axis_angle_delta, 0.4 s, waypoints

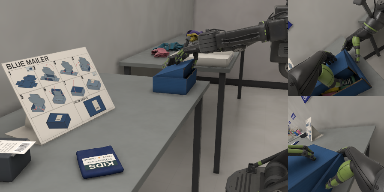R 603 -122 69, -30 77 -57, 93 36 1, 96, tips 15 -12 123, 21 107 124, 4 106 125, -12 107 122, -28 104 102. L 526 -64 112, 29 1 -96, -96 -1 -29, 66, tips 15 -9 124, 21 -90 125, 4 -90 125, -12 -90 122, -27 -90 109. Base. Camera 131 1619 466, 34 -89 -30, -94 -35 -1

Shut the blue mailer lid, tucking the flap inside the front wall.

right position: -0.1 0.0 -0.1; rotation: -0.31 0.32 0.89 0.2; thumb: 0.0 0.0 -0.1; index: 0.0 -0.5 0.2; middle: 0.0 0.0 -0.1; ring: 0.0 0.0 0.0; little: 0.0 0.0 0.0
left position: -0.7 0.1 -0.2; rotation: 0.01 1.00 0.00 10.9; gripper: 5.6; thumb: 0.1 -0.4 0.1; index: 0.0 0.1 0.0; middle: 0.1 0.3 0.1; ring: 0.0 0.0 0.0; little: 0.0 -0.1 0.0
base: 0.0 0.0 0.0
